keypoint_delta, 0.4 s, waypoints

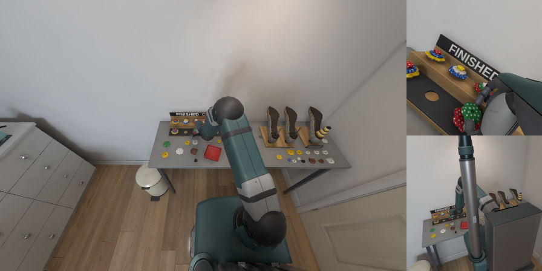R -53 770 645, -26 93 27, -10 -31 95, 19, tips 17 23 107, 17 69 108, 7 44 65. Base. Camera 802, 0 79 61, 100 0 0

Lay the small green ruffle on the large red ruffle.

R500505500498496514501505486t500502499i501495498m500501499 B500500500
